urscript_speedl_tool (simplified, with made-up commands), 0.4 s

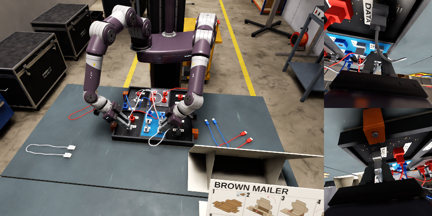R -178 759 684, 64 77 -7, 10 1 99, 23. L 6 745 651, -57 82 6, -11 0 -99, 23. Base. Camera 837, 0 69 72, 100 0 0

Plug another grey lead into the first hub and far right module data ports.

right: speedl(in_tool([0.002, 0.000, 0.005, 0.00, 0.00, 0.00]), a=5)
right: rq_move(254)
left: speedl(in_tool([0.002, -0.001, 0.004, 0.00, 0.00, 0.00]), a=5)
left: rq_move(220)
set_base([0.000, 0.000, 0.000])
